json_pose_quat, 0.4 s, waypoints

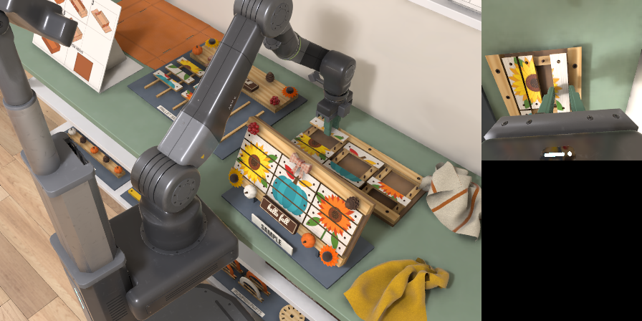R 641 39 57, 0 -1 -100, 99 14 0, 27. Base. Camera -300 -776 1229, 40 55 -73, 79 -61 -2
{"arm": {"position": [0.641, 0.039, 0.057], "rotation": [0.004, 0.654, 0.756, -0.002], "gripper": 0.027}, "base": [0.000, 0.000, 0.000]}

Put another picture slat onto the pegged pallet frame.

{"arm": {"position": [0.641, 0.039, 0.054], "gripper": 0.000}}
